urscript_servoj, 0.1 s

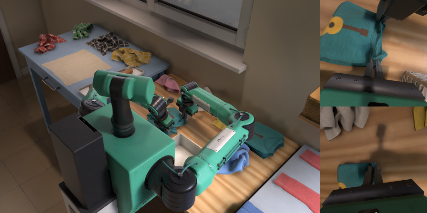R joints 90 -3 -98 76 -91 73 -100, 576 179 26, 7 14 -99, 0 -99 -14, 7. L joints 71 50 -83 138 56 -93 85, 442 179 27, 34 0 -94, 0 -100 0, 7. Torso joints 489. Base. Camera -392 -656 1114, 54 57 -62, 73 -69 0
servoj([1.5647, -0.0559, -1.7110, 1.3202, -1.5838, 1.2804, -1.7524]) # right
rq_move(239) # right
servoj([1.2426, 0.8759, -1.4447, 2.4122, 0.9858, -1.6201, 1.4896]) # left
rq_move(240) # left
set_torso([0.489])
set_base([0.000, 0.000, 0.0000])

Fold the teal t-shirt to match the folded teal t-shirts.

servoj([1.5650, -0.0564, -1.7114, 1.3193, -1.5837, 1.2814, -1.7539]) # right
rq_move(244) # right
servoj([1.2413, 0.8757, -1.4455, 2.4113, 0.9849, -1.6184, 1.4897]) # left
rq_move(177) # left
set_base([0.000, 0.000, 0.0001])
